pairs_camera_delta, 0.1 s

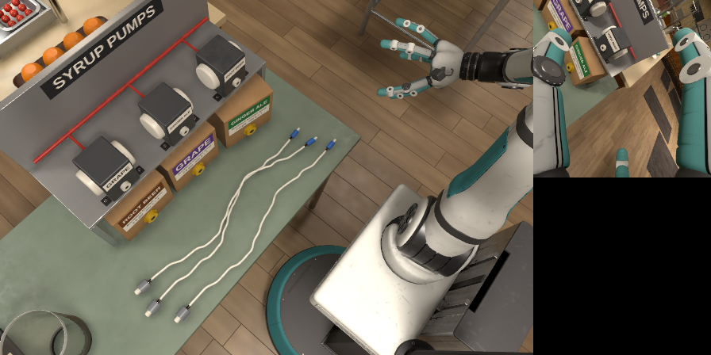R 301 -272 970, -85 -19 49, 39 -85 34, 158, tips 0 -90 147, 85 -28 147, 53 73 147, -53 73 147, -85 -28 147. Base. Camera 1321, 4 -38 -93

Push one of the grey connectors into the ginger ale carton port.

position x=-2 y=+2 z=-2 rotation rx=+0.1 ry=+0.0 rz=+0.0 | base forward=-11 left=+28 turn_left=+0.1
